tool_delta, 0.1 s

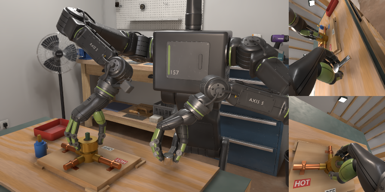R -159 323 700, 0 100 0, -89 0 -46, 49, tips 17 16 124, 21 79 126, 3 80 126, -12 73 122, -28 75 109. L 66 353 670, -10 94 -32, 95 0 -31, 25, tips 15 -28 124, 21 -68 125, 4 -67 125, -12 -63 122, -28 -65 109. Base. Camera 405, 0 26 97, 100 1 0

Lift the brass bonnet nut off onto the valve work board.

R499498500500501447486t499531492i499482497m501488498r500499500l500500500 L500500500500500500485t501483495i499513496m501505498r500500500l500500500 B500500500
